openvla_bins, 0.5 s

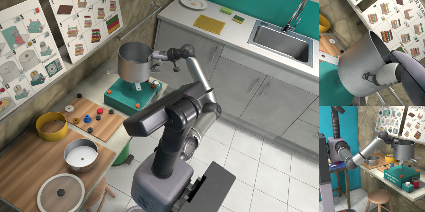R -42 -193 1152, -47 52 72, -84 -51 -18, 0, tips 13 34 105, 17 45 104, 3 44 104, -10 43 102. Base. Camera 1020, 16 -66 -74

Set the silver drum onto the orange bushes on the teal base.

126 130 130 127 122 119 0 128 128 128 128 128 128 128 128 128 128 128 128 128 128 128
